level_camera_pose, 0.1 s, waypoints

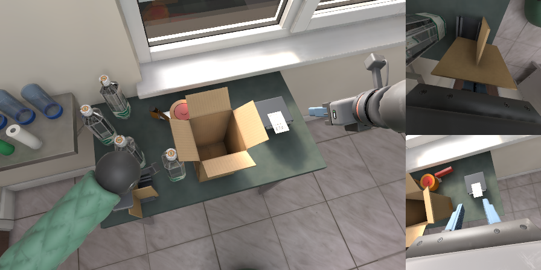R 307 475 282, -13 87 48, 97 0 26, 44. L -211 661 105, -25 97 -7, 25 0 -97, 2. Base. Camera 805, 3 91 40, 100 -3 0
R577619320487587548597500526044 L447665276475597493525500403002 B500500500

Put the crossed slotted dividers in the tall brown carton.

R577619321487587548596500527044 L447665276475597494526501403000
